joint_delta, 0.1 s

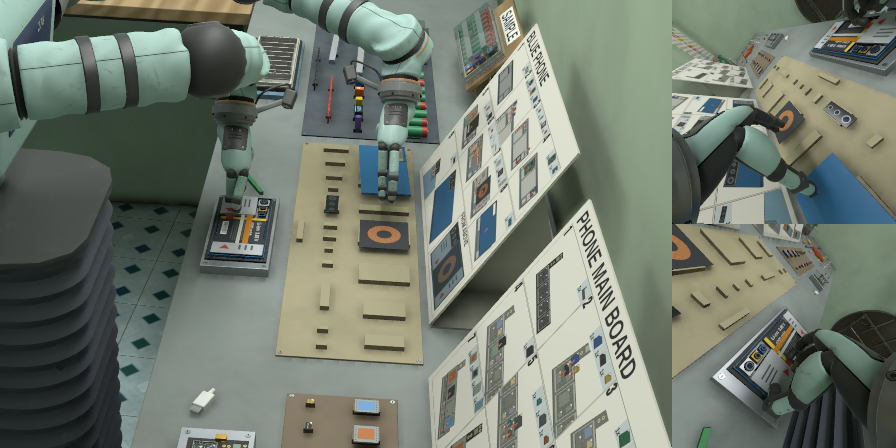R joints 107 5 -97 81 -121 124 -38, 379 58 30, 0 5 -100, 0 -100 -5, 26, tips 13 13 91, 13 66 91, 5 37 63. L joints 83 45 -76 63 144 -72 -47, 591 116 52, 0 -1 -100, 0 100 -1, 81, tips 13 9 103, 18 -87 105, 4 -89 105. Torso joints 230. Base. Camera 530 -1356 853, -1 86 -52, 100 4 5

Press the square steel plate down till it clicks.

R499497503495501498500501t500500499i500500500m501500499 Lt500500501i500498500m500500500 B500500500
